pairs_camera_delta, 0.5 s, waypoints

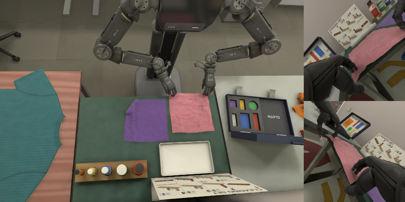R 113 -56 1133, 9 57 82, 60 62 -50, 41, tips 12 12 105, 20 67 105, 5 65 106, -9 34 56, -18 32 50. L 323 -64 1157, -8 62 78, -7 -79 61, 42, tips 13 -12 105, 20 -66 106, 5 -67 106, -8 -34 56, -18 -33 50. Base. Camera 1814, 9 -36 -93

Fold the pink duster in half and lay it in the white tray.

R: position x=+11 y=+5 z=+14 rotation rx=-19.4 ry=+13.1 rz=-6.9 grip=+1 thumb thumb_x=+0 thumb_y=+0 thumb_z=-1 middle middle_x=+0 middle_y=+2 middle_z=+0 ring ring_x=+0 ring_y=+0 ring_z=-2 little little_x=+0 little_y=+0 little_z=+0 | L: position x=+1 y=+8 z=+11 rotation rx=-24.6 ry=+0.0 rz=-2.5 grip=-1 thumb thumb_x=+0 thumb_y=+0 thumb_z=+0 index index_x=+0 index_y=-1 index_z=+0 middle middle_x=+0 middle_y=+0 middle_z=+0 ring ring_x=-1 ring_y=+0 ring_z=+0 little little_x=+0 little_y=+0 little_z=+0 | base forward=+0 left=+0 turn_left=+0.0
